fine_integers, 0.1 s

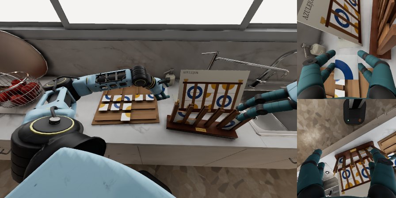R 380 -158 1306, 0 0 -100, 0 100 0, 112, tips 19 -66 131, 19 66 131, -19 66 131, -19 -66 131. L 529 180 1117, 59 -36 -72, -78 -49 -39, 51, tips 18 33 131, 19 -33 131, -19 -36 131, -19 36 131. Base. Head 32 49. Camera 120 42 1532, 56 34 -75, 52 -85 0
37982,-15825,130638,5,-31391,16,11170,1857,-6586,13115,1857,6572,13120,-1857,6572,13121,-1857,-6570,13121,52898,18008,111703,-24354,15687,-11573,5051,1830,3347,13088,1857,-3324,13091,-1857,-3555,13145,-1857,3561,13127,0,0,0,5501,8492

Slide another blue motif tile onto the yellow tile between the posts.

37964,-15811,130655,8,-31395,-3,11170,1857,-6583,13116,1857,6567,13123,-1857,6567,13123,-1857,-6567,13123,53406,13620,119536,-20433,15342,-12767,5069,1831,3362,13090,1857,-3352,13094,-1857,-1961,12844,-1857,2062,12926,5,31,0,5496,8492
